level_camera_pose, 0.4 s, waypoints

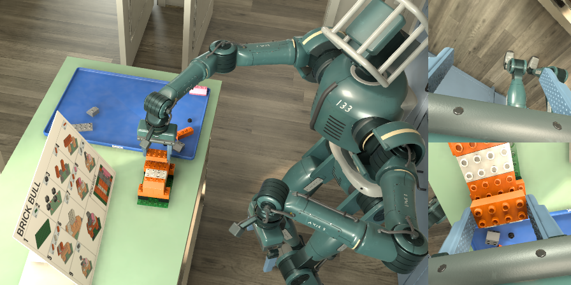R -83 1214 1056, -1 100 2, -99 -1 11, 63. L 196 1115 683, 0 100 0, -29 0 96, 110. Base. Camera 1335, 6 74 68, 100 -8 0
R479804514499600502401499511063 L549779421500600500471500596110 B500500500

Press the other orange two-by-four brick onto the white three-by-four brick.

R480806513499600502401499510053
